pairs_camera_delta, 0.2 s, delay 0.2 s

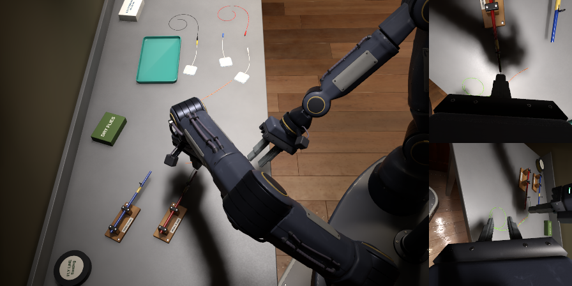R 116 44 1081, -62 66 43, -77 -43 -47, 30. L -48 58 1092, 5 54 84, -78 -50 37, 0. Camera 1011, -5 -54 -84

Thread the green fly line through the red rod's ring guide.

L: position x=-5 y=+8 z=-5 rotation rx=+0.0 ry=-0.1 rz=-0.1 grip=+1
